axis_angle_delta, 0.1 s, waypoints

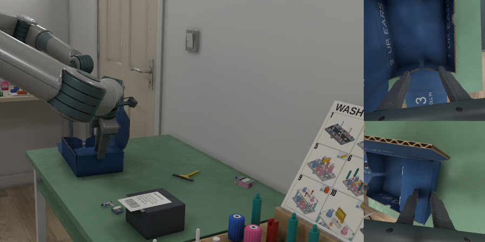R 568 -115 843, 6 47 -88, -10 -88 -47, 28. L 591 119 844, 0 2 -100, -100 7 1, 67. Base. Camera 36 -1428 1298, 53 82 -24, 84 -53 4

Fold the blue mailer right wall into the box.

right position: 0.2 1.0 -0.3; rotation: -0.78 -0.58 -0.25 2.1; gripper: 2.7
left position: -0.1 0.0 -0.6; rotation: -0.19 -0.47 0.86 0.3; gripper: 6.7
base: 0.0 0.0 0.0
